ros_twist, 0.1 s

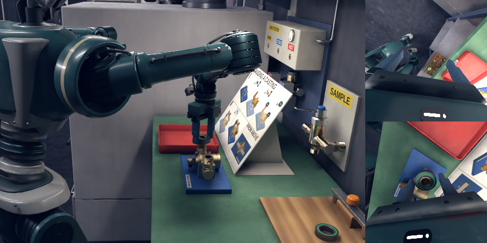R 447 -216 97, 0 0 -100, 100 -2 0, 61. L 370 170 175, -2 1 -100, 89 -46 -2, 110. Base. Camera -455 -892 545, 72 61 -33, 65 -76 3

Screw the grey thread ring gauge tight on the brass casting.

right_twist: {linear: {x: 0.000, y: 0.000, z: 0.000}, angular: {x: 0.01, y: 0.00, z: 1.99}}
right_gripper: {position: 0.061}
left_twist: {linear: {x: 0.000, y: 0.000, z: 0.000}, angular: {x: 0.00, y: 0.00, z: 0.00}}
left_gripper: {position: 0.110}
cmd_vel: {linear: {x: 0.000, y: 0.000}, angular: {z: 0.00}}
